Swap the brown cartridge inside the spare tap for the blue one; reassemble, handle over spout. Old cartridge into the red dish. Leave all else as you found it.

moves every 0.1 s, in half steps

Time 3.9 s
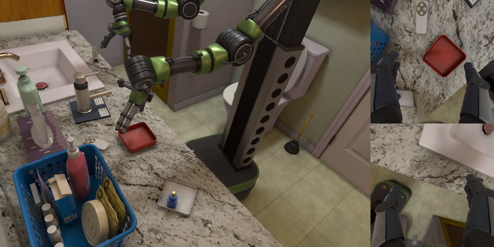C542 R436658544478596481411488545126t500425646i512574647m488574647e518607582 L472658428475597496536513592126t500575645i512426647m488426647e555594459

R502498501 L504498501
R502492501 L504492501
R502478501e494478498 L502480501e494476498
R502464501e496462499 L502464501e494458498
R502454501e496450499 L502454501e494446498
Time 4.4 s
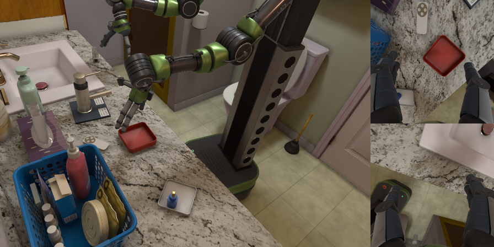C542 R436655544478596481411488545126t500425646i512574647m488574647e518605582 L472655428475597496536513592126t500575645i512426647m488426647e555592459

R504462501e496456499 L504460501e494454498
Re496472499 Le494470498
hold
hold
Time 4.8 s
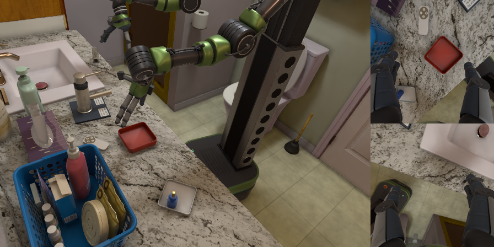C542 R436651545478596481411488545126t500425646i512574647m488574647e518600582 L472651428475597496536513592126t500575645i512426647m488426647e555587459

hold
hold
hold
R504494501500502500500t500501500i500499500m500499500 L506496502
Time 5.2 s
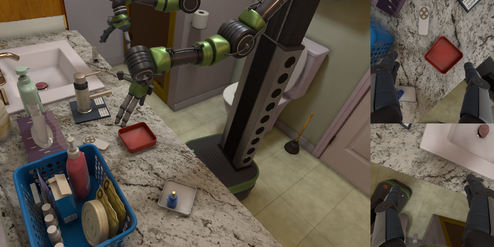C542 R436651544478596481411488545126t500425646i512574647m488574647e518600582 L472651428475597496536513592126t500575645i512426647m488426647e555587459

R503482503498510499500t500509500i500491500m500491500 L509486503502492501500
R502466505496520501500t500512500i500488500m500488500 L516474502503482503500
R500452513494532500500t500511500i500489500m500489500 L537470503507472505500
R497444520492540499500t500510499i500490499m500490499 L559474507508464507500
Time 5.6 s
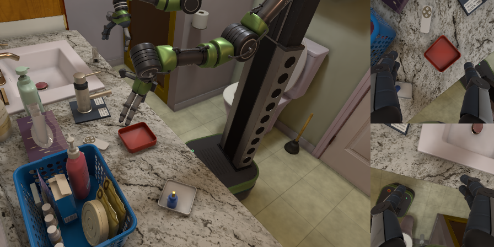C542 R436646546476595482418490556107t500437646i512561647m488561647e519601583 L476647428474596495525512596126t500575645i512426647m488426647e558590460

R493444531492546499500t500511500i500489500m500489500 L579480510508460507500
R489448541492546499500t500511500i500489500m500489500 L586484510508458507500
R485456552492548499500t500503500i500498500m500498500 L588484511509456505500
R482462561490548498500t500515500i500489500m500489500 L588486511511456506500
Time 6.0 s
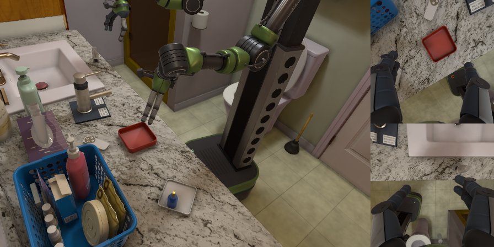C542 R434637553472595485436493577088t500447646i512552647m488552647e522602586 L490644430471595493500508600126t500575645i512426647m488426647e573601466

R480466565490548498500t500501500i500499500m500499500 L588486511511456506500
R480468567492546499500t500515500i500488500m500488500 L588488509511458506500
R479468569492546499500t500498500i500501500m500501500 L588488509509458505500
R479468569492548499500i500501500m500501500 L588488509508458507500
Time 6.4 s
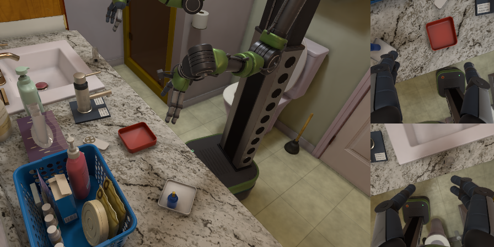C542 R429632564469594488460498592072t500456646i512545647m488545647e523603591 L504642431470595491475501597126t500575645i512426647m488426647e588609473

R480468567491548501500 L588486509508456507500
R480466567491548501500 L588486509510456508500
R479468569492546499500 L586486508511456506500
R479466569492548499500 L584488509509460505500
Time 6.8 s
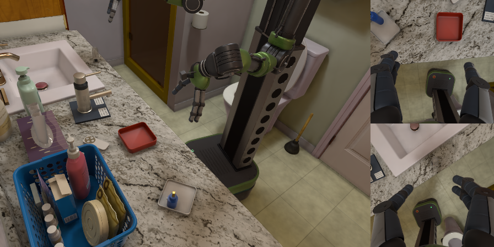C542 R425626576467594492487504599079t500452646i512548647m488548647e524604594 L519640433468594488451494587126t500575645i512426647m488426647e601612483

R479468569492548499500 L571490509507466505500
R480466567492548499500 L555492507505474504500
R480468567492546499500 L533494503504484501500
R478468565492546499500 L517498500502492501500
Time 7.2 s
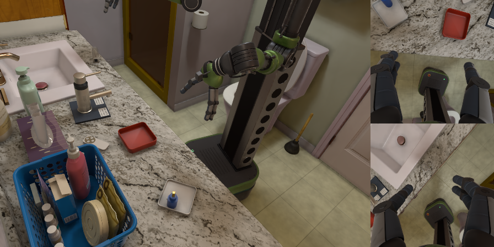C542 R422621587466594497515509598079t500452646i512548647m488548647e523603598 L527639434468594486439491579126t500575645i512426647m488426647e609613490

R481472559494540500500
R485476546496534501500
R493484530497522501500
L502498501
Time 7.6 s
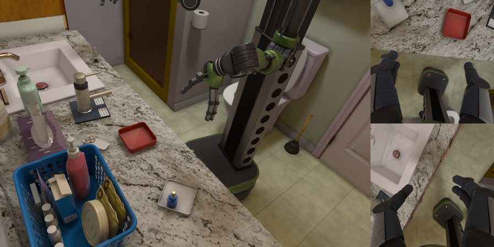C542 R419618595466594500533512594079t500452646i512548647m488548647e522602600 L528639434469594486438491578126t500575645i512426647m488426647e609613491

hold
hold
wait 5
R504496499 L504498499
hold
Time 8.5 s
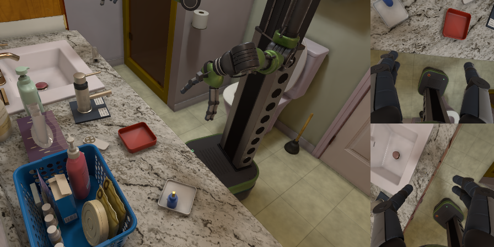C542 R419618595466594501534512593079t500452646i512548647m488548647e522602600 L528639434469594486438491578126t500575645i512426647m488426647e609613491

hold
hold
hold
B503506503
B508516507
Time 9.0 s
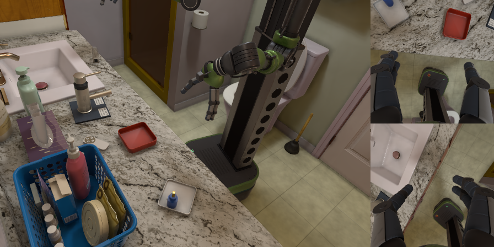C542 R419617594466594500533512594079t500452646i512548647m488548647e522603599 L528638433469594486438491578126t500575645i512426647m488426647e610613490

B513528512
B518538516
B522547520
B526554523
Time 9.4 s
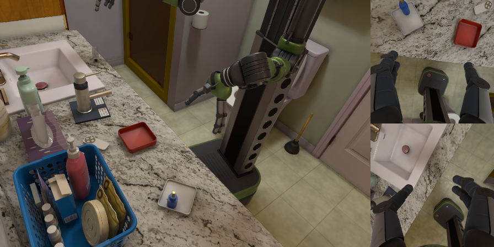C542 R417617570466594499529512595079t500452646i512548647m488548647e520603578 L533638414469594484435491575126t500575645i512426647m488426647e612613474

B528558526
B528560527
L504498506 B528560526
B526557525
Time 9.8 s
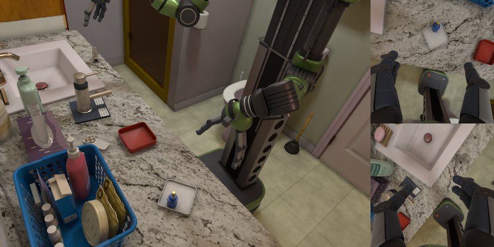C542 R416617527466594496522512597079t500452646i512548647m488548647e518603544 L543639380471594482429491570126t500575645i512426647m488426647e618613447

B524552523
B521545520
B518536516
B513526512
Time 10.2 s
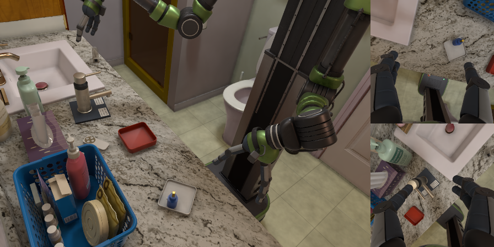C542 R418617493466594495516511598079t500452646i512548647m488548647e518603518 L554639354471594481425490566126t500575645i512426647m488426647e624613427

B507515507
hold
hold
hold
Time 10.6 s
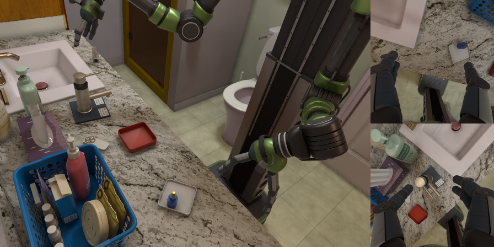C542 R418617488466594494515512598079t500452646i512548647m488548647e518603512 L556639350472594480424491565126t500575645i512426647m488426647e625613423

hold
hold
hold
hold
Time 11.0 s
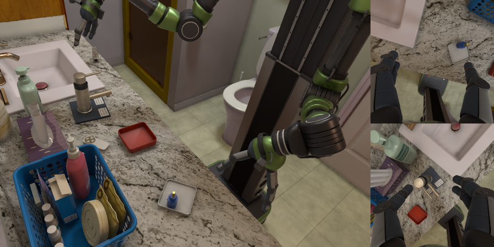C542 R418617488466594494515512598079t500452646i512548647m488548647e518602512 L556639351472594480424491565126t500575645i512426647m488426647e625613422

hold
hold
hold
hold
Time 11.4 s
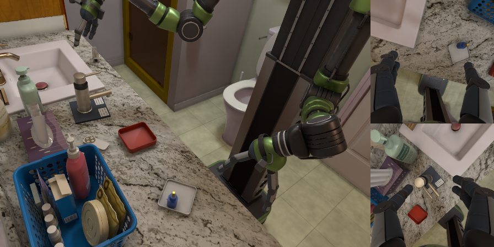C542 R418617488466594494515512598079t500452646i512548647m488548647e518603512 L556639351472594480424491565126t500575645i512426647m488426647e625613422

hold
hold
B506506505
B514514512
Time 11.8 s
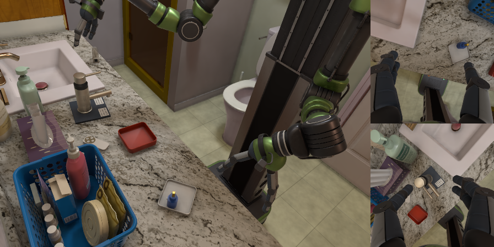C542 R418617487466594494514512598079t500452646i512548647m488548647e518603511 L557638350472594480424491564126t500575645i512426647m488426647e625613422

B519520516
B517517513
hold
hold
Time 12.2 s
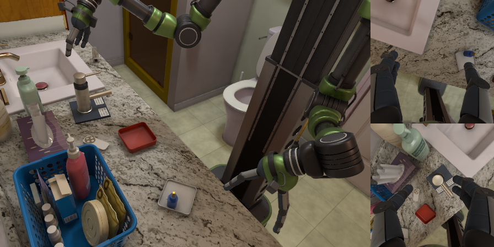C542 R416618468467594493511511599079t500452646i512548647m488548647e515602499 L559640336473594480422490562126t500575645i512426647m488426647e626613413

hold
hold
hold
hold
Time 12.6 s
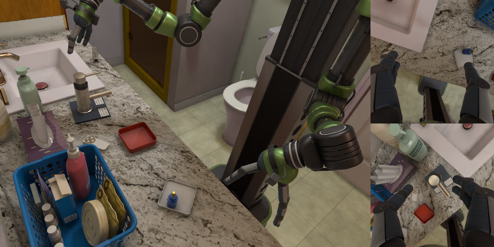C542 R417617473466594492511512599079t500452646i512548647m488548647e516603500 L560638341472594479422491562126t500575645i512426647m488426647e626613414

hold
hold
hold
hold
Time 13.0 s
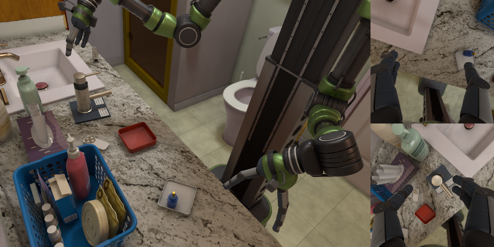C542 R416617470466594493511511599079t500452646i512548647m488548647e516602499 L559639338473594480422491562126t500575645i512426647m488426647e626613413

hold
hold
R500514500502498494500i500499500m500499500
R499530496505496487500t500504500i500496500m500496500
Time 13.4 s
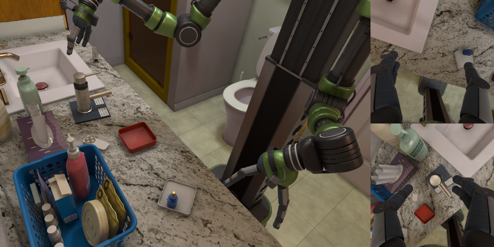C542 R416618472467594493511512599079t500452646i512548647m488548647e516602499 L560639340473594479422491562126t500575645i512426647m488426647e626613414

R499556496511494476500
R499574497514492469500i500496500m500496500
R500588500516490463500t500504500i500496500m500496500
R499588502516488463500t500504500i500496500m500496500
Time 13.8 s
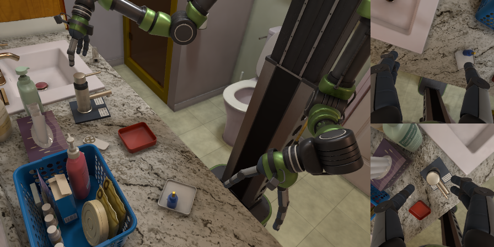C542 R416629471483599498508503600071t500455646i512544647m488544647e510599498 L560639339473594479422491562126t500575645i512426647m488426647e626613414

R499576502512490466500i500498500m500498500
R502556501509494476500t500514498i500489499m500489499
R503532499506496485500t500504499i500497499m500497499
Rt500514497i500488498m500488498
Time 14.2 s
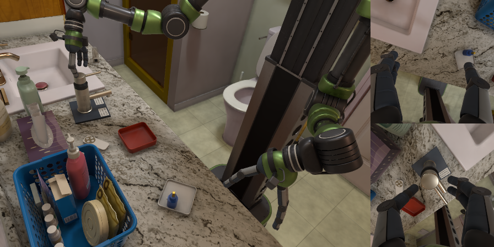C542 R416641471500600504503496600054t500465645i512536646m488536646e503594496 L559639339473594479422491562126t500575645i512426647m488426647e626613414

Rt500494500i500503500m500503500
hold
hold
hold
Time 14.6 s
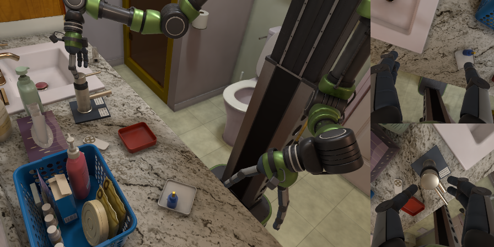C542 R416641471500600505502495600060t500461645i512538646m488538646e502594496 L560639339473594479422491562126t500575645i512426647m488426647e626613414

hold
hold
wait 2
R501512496t500505500i500495500m500495500
R500528494
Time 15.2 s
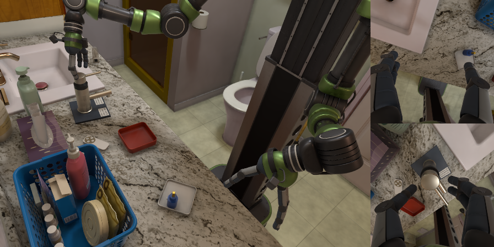C542 R416642471500600505502495600059t500461645i512538646m488538646e502594496 L560639339473594479422491562126t500575645i512426647m488426647e626613414

R500540494
R501540496t500505500i500495500m500495500
R503528499t500505500i500495500m500495500
Ri500495500m500495500
